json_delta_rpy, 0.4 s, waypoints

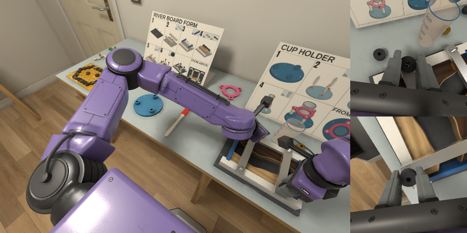R 378 -158 87, 0 1 -100, 97 -25 0, 28. L 539 -40 90, 67 -38 -64, -49 -87 -1, 28. Base. Head 34 52. Camera 113 43 547, 51 35 -78, 56 -83 0

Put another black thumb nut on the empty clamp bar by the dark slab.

{"right": {"position": {"x": 0.1, "y": 0.3, "z": -0.1}, "grip": 0.19}, "left": {"position": {"x": 0.0, "y": 0.0, "z": -11.8}, "grip": 0.00}}
